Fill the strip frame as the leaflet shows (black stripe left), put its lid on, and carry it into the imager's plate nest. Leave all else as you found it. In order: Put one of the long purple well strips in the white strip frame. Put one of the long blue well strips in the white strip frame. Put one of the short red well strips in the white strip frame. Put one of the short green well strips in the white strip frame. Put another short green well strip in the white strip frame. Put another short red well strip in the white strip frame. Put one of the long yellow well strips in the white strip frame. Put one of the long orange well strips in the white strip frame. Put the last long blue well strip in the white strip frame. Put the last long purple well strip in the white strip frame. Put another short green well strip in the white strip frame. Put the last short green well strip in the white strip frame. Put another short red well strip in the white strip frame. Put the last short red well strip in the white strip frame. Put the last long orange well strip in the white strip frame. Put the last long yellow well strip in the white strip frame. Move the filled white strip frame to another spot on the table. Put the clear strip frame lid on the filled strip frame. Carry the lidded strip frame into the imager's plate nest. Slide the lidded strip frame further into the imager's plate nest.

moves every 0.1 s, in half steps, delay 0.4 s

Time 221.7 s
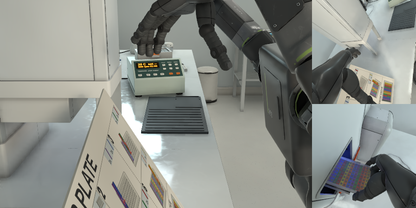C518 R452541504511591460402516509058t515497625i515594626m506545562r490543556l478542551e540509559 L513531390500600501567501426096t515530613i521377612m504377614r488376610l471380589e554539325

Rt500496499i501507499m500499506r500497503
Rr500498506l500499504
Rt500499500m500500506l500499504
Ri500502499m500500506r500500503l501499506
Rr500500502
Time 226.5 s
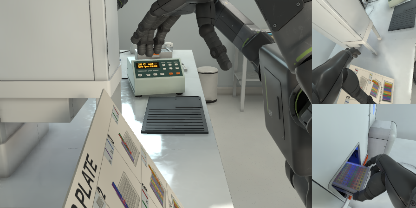C518 R453539497500581441400500500056t515498625i514595626m506545563r490542556l478542551e543515568 L513531390500600501567501426096t515530613i521377612m504377614r488376610l471380589e554539325

hold
R501498499
R502498496
R500498489
R500498486
R500500486
R502502490
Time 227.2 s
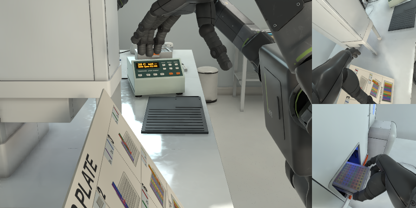C518 R453539497500581441400500500056t515498625i514595626m506545563r490542556l478542551e543515568 L513531390499600501567501426096t515530613i521377612m504377614r488376610l471380589e554539325

R503502494
R503502497
hold
hold
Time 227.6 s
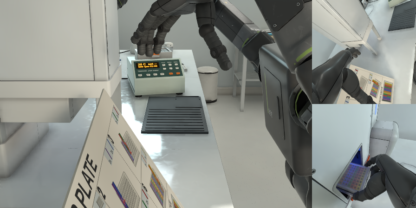C518 R452539495500581441400500500056t515498625i514595626m506545563r490542556l478542551e542515566 L513531390500600501567501426096t515530613i521377612m504377614r488376610l471380589e554539325

hold
R503498500
hold
hold
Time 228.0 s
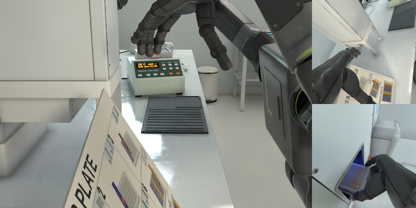C518 R452540494500581441400500500056t515498625i514595626m506545563r490542556l478542551e542514566 L513531390500600501567501426096t515530613i521377612m504377614r488376610l471380589e554539325

hold
hold
Rt500512501i501488501
Rt500503500i500497500
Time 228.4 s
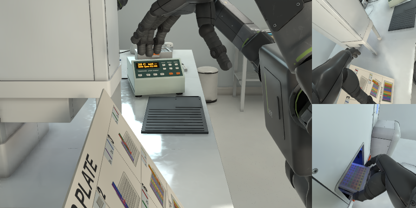C518 R452540494500581441400500500056t515498625i514595626m506545563r490542556l478542551e542515566 L513531390500600501567501426096t515530613i521377612m504377614r488376610l471380589e554539325

Rt500499500i500501500
Rt500499500i500501500
Rt500498500i500502500
Rt500498500i500502500
Rt500495500i500505500m500499503r500499502l500499501
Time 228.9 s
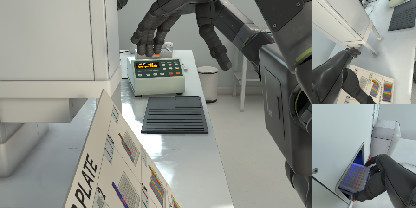C518 R452540494500581441400500500057t515498624i515595625m506545563r490542556l478542551e542514566 L513531390500600501567501426096t515530613i521377612m504377614r488376610l471380589e554539325

Rm500499507r500497503l501497503
Rm500498507r500498506l500499504
Rm500499507r500499504l500499503
R503496503m500500505r500500503l501499505
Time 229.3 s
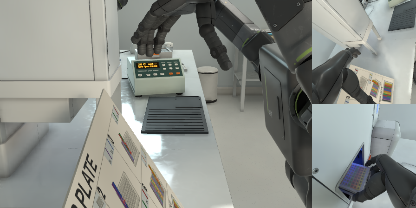C518 R452540494500581441400500500061t515495624i514598625m506545563r490542556l478542551e542514566 L513531390499600501567501426096t515530613i521377612m504377614r488376610l471380589e554539325

R504490513r500500502
R503482527m500501502r500500502l501499504
R504474548r500500502
R505470567r500500502
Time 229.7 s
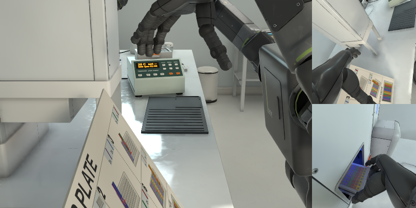C518 R452540494500581441400500500066t515491624i514602625m506543570r490540561l478540555e542515566 L513531390500600501567501426096t515530613i521377612m504377614r488376610l471380589e554539325

R506468582r500500502
R506470582r500500502
R505472572
R504478554
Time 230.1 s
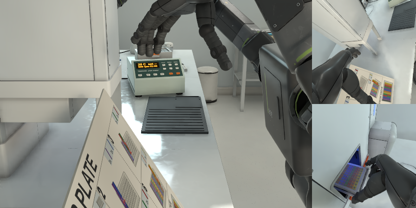C518 R452538498500581441400500500067t515491624i514602625m506544574r490540564l479539559e543515567 L513531390500600501567501426096t515530613i521377612m504377614r488376610l471380589e554539325

R503486530
hold
hold
hold
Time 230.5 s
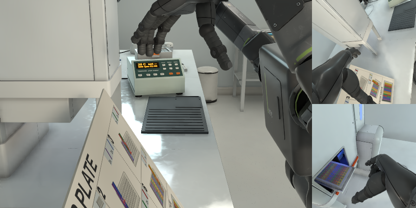C518 R453532513500581441400500500067t515491624i514602625m506544574r490540566l479539560e547518572 L513531391499600501567501426096t515530613i521377612m504377614r488376610l471380589e554540325

hold
hold
hold
hold
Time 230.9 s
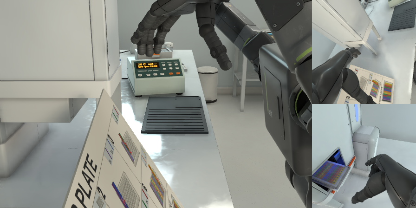C518 R453531517500581441400500500067t515491624i514602625m506544574r490540566l479539560e547518572 L513531391500600501567501426096t515530613i521377612m504377614r488376610l471380589e554540325

hold
hold
hold
hold
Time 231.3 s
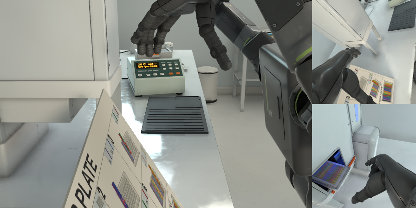C518 R453531517500581441400500500067t515491624i514602625m506544574r490540566l479539560e547518572 L513531391500600501567501426096t515530613i521377612m504377614r488376610l471380589e554539325

hold
hold
hold
hold
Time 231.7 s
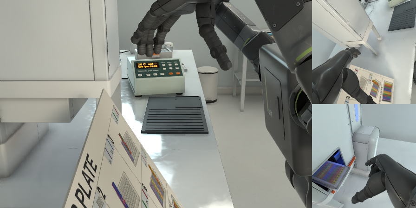C518 R453531517500581441400500500067t515491624i514602625m506544574r490540566l479539560e547518572 L513531391500600501567501426096t515530613i521377612m504377614r488376610l471380589e554539325

done
